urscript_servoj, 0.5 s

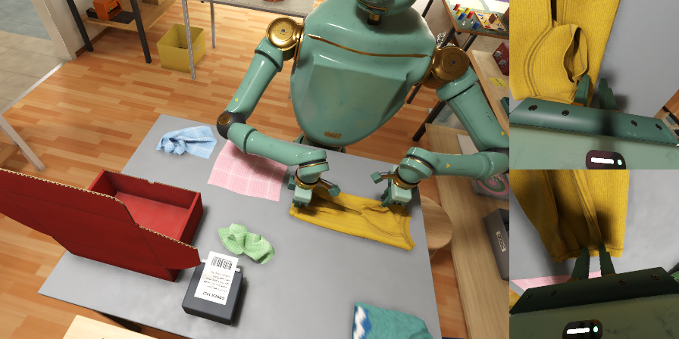R joints 65 23 -66 103 110 -132 28, 452 -82 23, -6 0 -100, 100 0 -6, 18. L joints 60 49 -67 127 109 -123 24, 377 196 28, -6 0 -100, -100 1 6, 18. Torso joints 247. Base. Camera 959 -156 784, -61 -9 -79, -23 97 6
servoj([1.1322, 0.3997, -1.1578, 1.7916, 1.9120, -2.2990, 0.4866]) # right
rq_move(213) # right
servoj([1.0532, 0.8491, -1.1646, 2.2191, 1.9031, -2.1445, 0.4150]) # left
rq_move(212) # left
set_torso([0.247])
set_base([0.000, 0.000, 0.0000])

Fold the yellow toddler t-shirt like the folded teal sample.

servoj([1.2672, 0.4351, -1.1913, 1.8971, 2.0846, -2.3432, 0.6319]) # right
rq_move(187) # right
servoj([1.2179, 0.8725, -1.1685, 2.2482, 2.0945, -2.1992, 0.4842]) # left
rq_move(187) # left
set_base([0.000, 0.000, -0.0002])
